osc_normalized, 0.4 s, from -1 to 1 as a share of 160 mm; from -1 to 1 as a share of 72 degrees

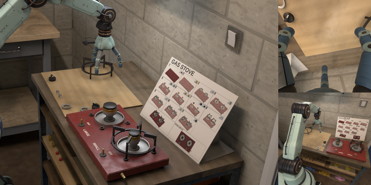R 565 53 162, 0 -1 -100, 72 70 -1, 142, tips 0 -79 147, 68 39 147, -68 39 147. Base. Camera -149 -1677 988, 42 79 -46, 90 -44 7

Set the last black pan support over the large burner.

[0.110, 0.585, -0.012, -0.001, -0.002, -0.004, -1.00, 0.000, 0.000, 0.000, 0.000, 0.000, 0.000, 0.000, 0.000, 0.000, 0.000, 0.000, 0.000]
